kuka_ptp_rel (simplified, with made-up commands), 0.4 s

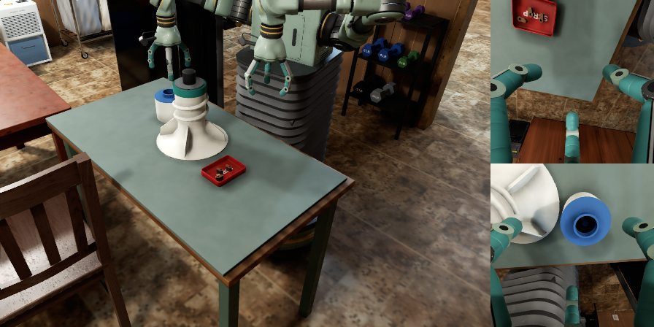R joints 115 53 -102 117 -109 111 -18, 420 -261 970, 0 0 -100, -71 -70 0, 125, tips 0 -71 147, 61 35 147, -61 35 147. L joints 128 33 -111 102 -91 103 -117, 460 158 1041, 0 0 -100, -84 -55 0, 80, tips 0 48 147, 42 -24 147, -42 -24 146. Torso joints 272. Base. Camera 1359 673 1550, -67 -43 -61, -56 83 3

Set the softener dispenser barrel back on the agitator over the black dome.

R: PTP_REL {A1 -7.55, A2 3.80, A3 -1.37, A4 3.09, A5 -5.22, A6 -5.77, A7 9.42}
R: GRIP(126.0)
L: PTP_REL {A1 -0.02, A2 0.02, A3 -0.02, A4 -0.04, A5 -0.01, A6 -0.01, A7 -0.06}
L: GRIP(80.4)
